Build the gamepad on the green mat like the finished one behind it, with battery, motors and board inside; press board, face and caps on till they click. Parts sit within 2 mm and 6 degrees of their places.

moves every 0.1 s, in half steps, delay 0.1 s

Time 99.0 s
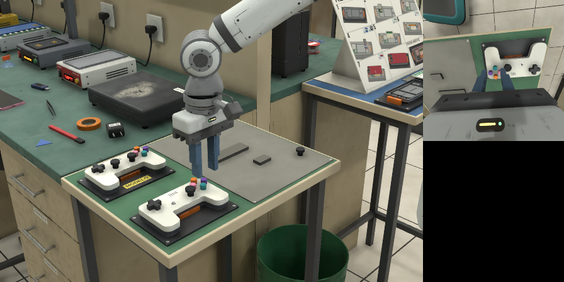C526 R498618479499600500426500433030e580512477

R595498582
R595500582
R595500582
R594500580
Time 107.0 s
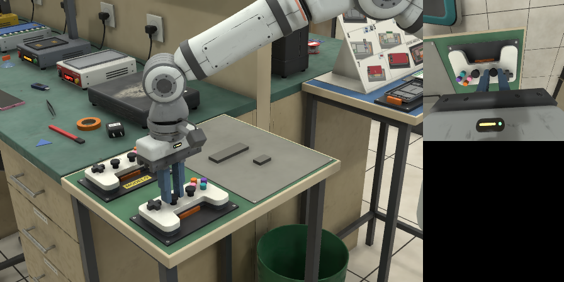C526 R478624462499600500426500433024e564532468

hold
hold
hold
R502490499
R500476500500500500540
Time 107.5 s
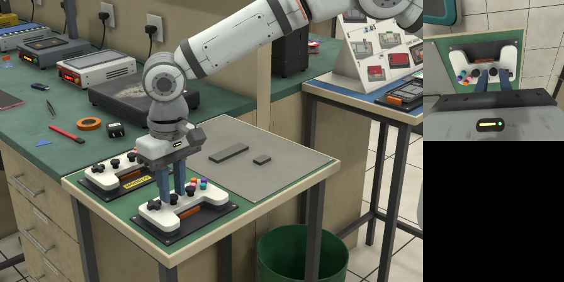C526 R478624462500600500426500433024e564531468

R500450500500500500540
R500432500500500500540
R500422500500500500540
R500426500
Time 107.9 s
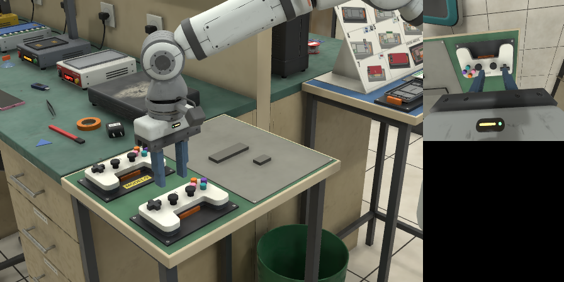C526 R478611462499600500426499433048e567527468

R500444500
R500464500
R500484500
hold
